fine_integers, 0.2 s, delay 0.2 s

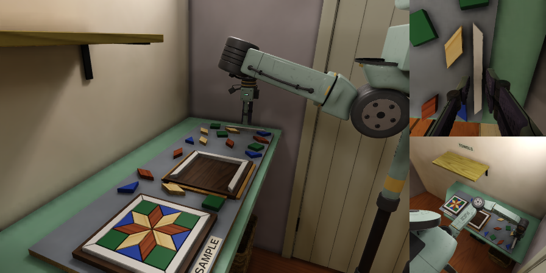R 618 -405 819, 0 0 -100, 9 -100 0, 26. Base. Camera 371 670 1164, 36 -86 -37, -92 -39 2
61785,-40482,81922,-31338,-1453,26,2599,0,0,0

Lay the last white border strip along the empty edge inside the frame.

61656,-40439,79211,-31346,-1452,21,901,0,1,0
